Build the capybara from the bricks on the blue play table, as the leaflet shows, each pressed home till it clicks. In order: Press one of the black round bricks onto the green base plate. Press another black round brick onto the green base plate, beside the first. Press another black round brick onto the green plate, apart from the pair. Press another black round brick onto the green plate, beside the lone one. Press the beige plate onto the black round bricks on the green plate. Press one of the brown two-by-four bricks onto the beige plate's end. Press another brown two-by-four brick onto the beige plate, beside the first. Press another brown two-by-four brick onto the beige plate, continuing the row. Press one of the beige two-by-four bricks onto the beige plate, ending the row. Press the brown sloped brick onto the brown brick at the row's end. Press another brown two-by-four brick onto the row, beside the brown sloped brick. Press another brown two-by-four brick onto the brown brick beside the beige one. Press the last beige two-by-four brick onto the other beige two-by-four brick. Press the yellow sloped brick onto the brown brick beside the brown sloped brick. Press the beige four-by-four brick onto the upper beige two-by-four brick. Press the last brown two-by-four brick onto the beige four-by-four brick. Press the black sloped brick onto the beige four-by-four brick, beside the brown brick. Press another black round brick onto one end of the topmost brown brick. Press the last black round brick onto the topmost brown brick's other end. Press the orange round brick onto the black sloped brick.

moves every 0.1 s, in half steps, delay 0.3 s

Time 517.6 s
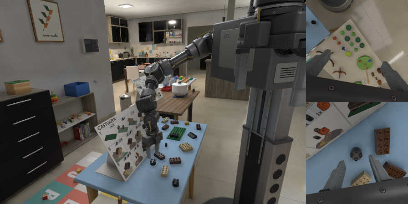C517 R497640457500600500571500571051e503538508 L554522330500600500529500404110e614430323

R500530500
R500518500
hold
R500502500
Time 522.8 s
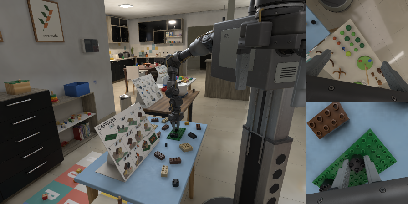C517 R539650553500600500579500561030e536527590 L554522330500600500529500404110e614430323

R500502500
hold
hold
hold
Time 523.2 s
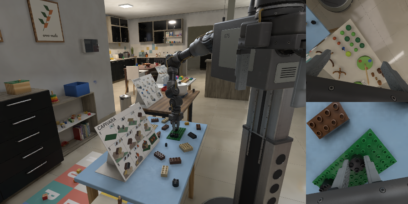C517 R539650553500600500579500561030e536527590 L554522330500600500529500404110e614430323

R500502500500500500512
hold
hold
hold
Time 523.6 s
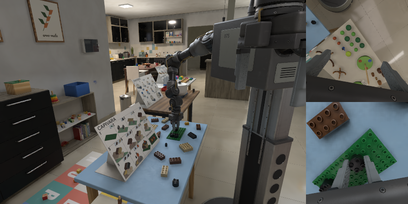C517 R539650553500600500579500561030e536527590 L554522330500600500529500404110e614430323

R500496500
R500476500
R498456496
R498454475500496500500
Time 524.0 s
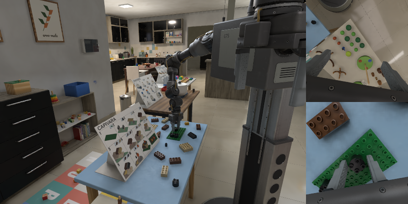C517 R539650553500600500579500561042e536527590 L554522330500600500529500404110e614430323

R496464450500492500509
R494478420500490500500
R490486400500488500500
R489494389500486500500e434540422
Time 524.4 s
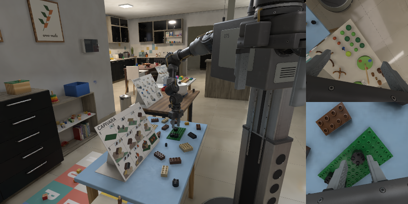C517 R538642549500600500578500562042e535524591 L554522330500600500529500404110e614430323

R490498391500486500500
R490500391500486500500
R490500391500488500500
R490500391500488500500
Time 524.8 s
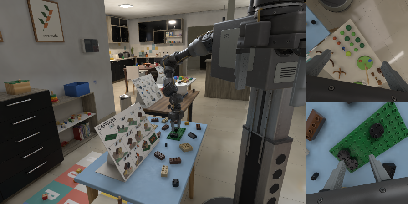C517 R536639528499600500572501569051e523531576 L554522330500600500529500404110e614430323

R490500391502486499500e449528382
R490498391502486499500e454520378
R489498389500486500500e466516380
R490498391500488500500e475514387
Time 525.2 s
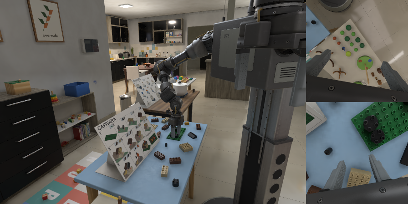C517 R534639508499600500566501575051e514538560 L554522330500600500529500404110e614430323

R492498390500486500500e483510385
R491496393500486500500
R488498392500488500500
R490500391500488500500
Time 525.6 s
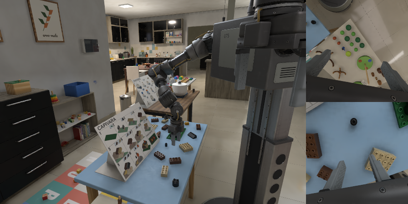C517 R531639482500600500557500582051e506542529 L554522330500600500529500404110e614430323

R490500391500486500500
R491500393500486500500
R491500393500486500500
R490496391498486501500
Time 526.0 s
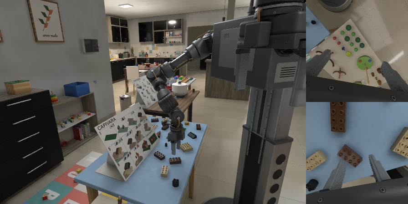C517 R529639459500600500549500587051e506543506 L554522330500600500529500404110e614430323

R490494391498488501500e526484398
R490494402500488500500
R491496413500490500500
R492504436499492503500
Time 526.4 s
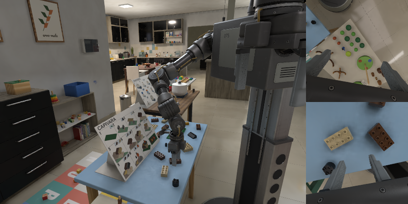C517 R526638436500600500540500592051e510541485 L554522330500600500529500404110e614430323

R497512462
R500510485498498501500
R498504496
hold
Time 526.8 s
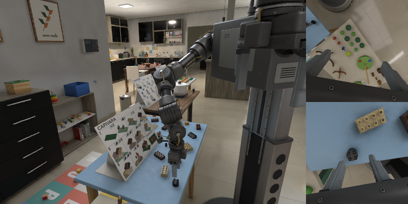C517 R525639419500600500533500594051e517540471 L554522329500600500529500404110e614430323

hold
R500522500
R498542501
R498548501
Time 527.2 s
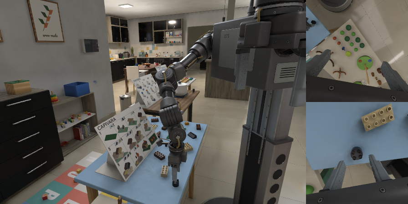C517 R524640418500600500533500594051e517540471 L554522330500600500529500404110e614430323

R498540501
R498530501
R498518501
R500508500
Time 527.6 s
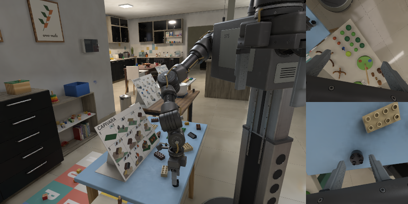C517 R524647418500600500533500594051e521544469 L554522330500600500529500404110e614430323

hold
hold
R500500500500500500460
R500500500500500500460
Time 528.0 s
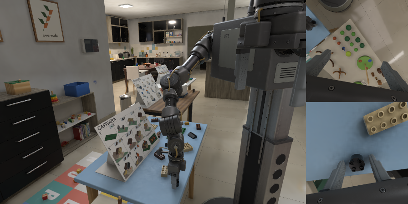C517 R524651418500600500533500594051e523546468 L554522330500600500529500404110e614430323

R500500500500500500460
R500500500500500500465
R500494500
R501474502
